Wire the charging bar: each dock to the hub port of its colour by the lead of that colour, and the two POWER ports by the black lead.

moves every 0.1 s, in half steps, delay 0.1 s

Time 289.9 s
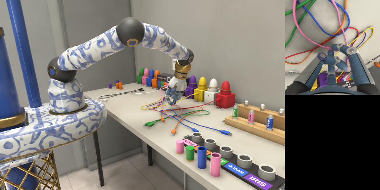C515 R533577502479594527442466574016t500529603i510499644m491500644e489490434

R417472518502492500500
R401484517502490500500
R397494513500490500500e471464481
R396502505500488502500e471470481
R396506497500488502500e471472481
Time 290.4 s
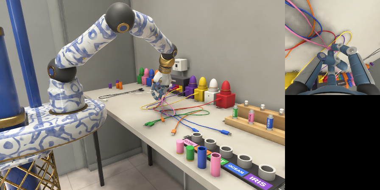C515 R513572505478594525437467570016t500529603i510499644m491500644e483480430

R396512489500488502500e471472481
R397518485502488502500
R409532484502490502500
R423544486500492502500
R452544492500494502500
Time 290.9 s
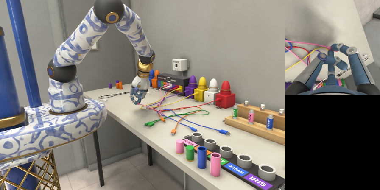C515 R487577502476594523430466563016t500529603i510499644m491500644e476473426

R480538497
R498522500
hold
hold
hold
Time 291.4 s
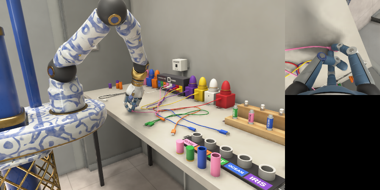C515 R481585501474594523429466562016t500528603i510499644m491500644e478475427

Ri494501496m506500496
Ri511506499m489506499
hold
Ri511506498m489506498
Ri507507502m493507502
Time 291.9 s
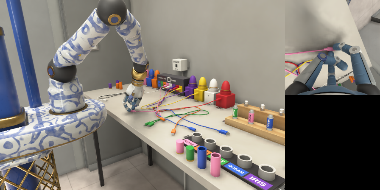C515 R481585501474594523429466562027t500529603i518504643m483504643e478475427

Ri501505503m499505503
Ri498504504m501504504
Rm503501503
Ri497501501m502500501
hold
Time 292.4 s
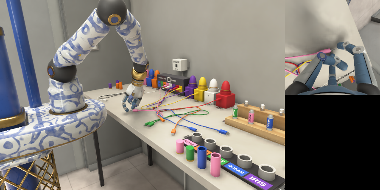C515 R481585501474594523429466562032t500529603i520510646m480510647e478475427

Rm501500500
hold
R500496498500502500500
R500482498500508500500
R500466496500520500500
R503462486500542500500
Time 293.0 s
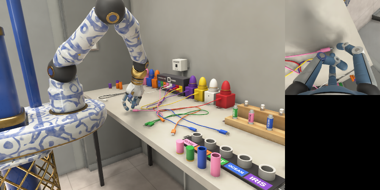C515 R481582501475594524432466565031t500528603i518511646m482510647e476474427

R507466476500562500500
R513476471500570500500
R519484471500572500500
R527490473500574500500
R535492476500574500500
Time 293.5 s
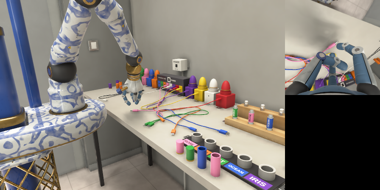C515 R485575494495594534485466593031t500529603i518511646m482510647e458458426

R543492478500572500500
R547494478500570500500
R543494480500572500500
R539494484498572500500
R531496485498572500500
